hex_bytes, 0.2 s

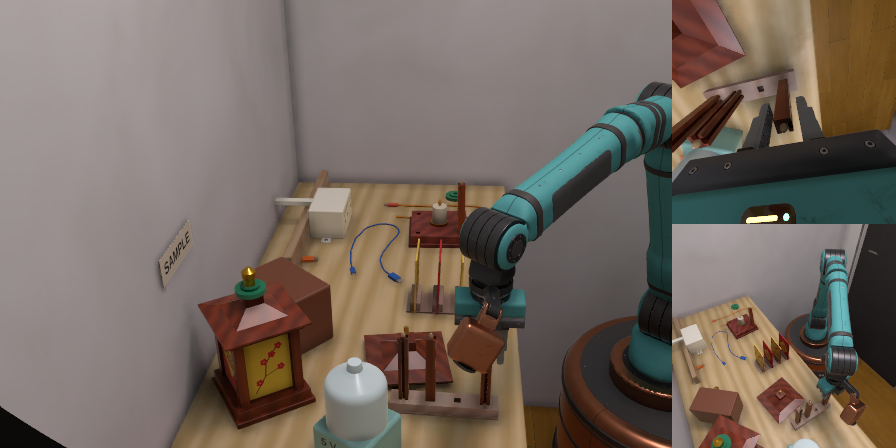R 215 797 1032, 0 100 1, 99 0 -16, 32. Camera 1723, -2 46 89, 100 5 0

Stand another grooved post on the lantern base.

804802804800800800FFD
